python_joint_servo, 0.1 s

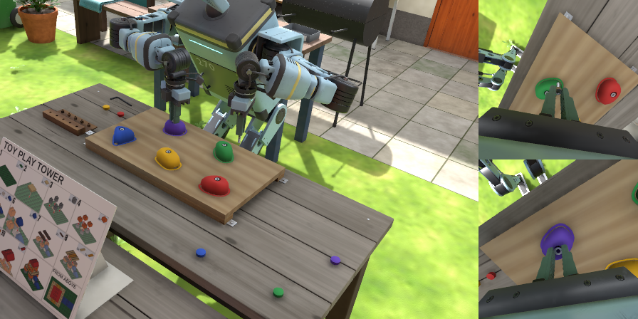R joints 126 -6 -89 84 94 -91 101, 433 119 889, 0 0 -100, 18 98 0, 15. L joints 122 78 -72 120 99 -105 -21, 409 389 955, 0 0 -100, 91 42 0, 11. Torso joints 335. Base. Camera 1433 1190 1684, -66 -52 -54, -66 75 9
right.servo_j([2.197, -0.102, -1.553, 1.471, 1.634, -1.589, 1.755])
right.gripper.move(0.015)
left.servo_j([2.136, 1.357, -1.265, 2.099, 1.730, -1.836, -0.370])
left.gripper.move(0.011)
torso.move(0.335)
base.move(0.000, 0.000, 0.000)

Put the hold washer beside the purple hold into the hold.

right.gripper.move(0.030)
left.gripper.move(0.008)
